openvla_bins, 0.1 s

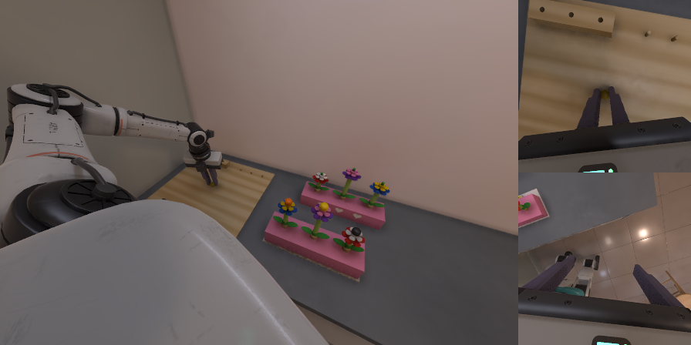R 384 221 66, 0 77 64, 63 50 -60, 128. L -199 40 774, 2 62 79, 99 7 -8, 19. Base. Head 51 40. Camera 551, 0 -77 -64

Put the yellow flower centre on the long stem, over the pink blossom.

128 128 128 128 128 128 255 130 124 123 128 128 128 1 128 128 128 128 128
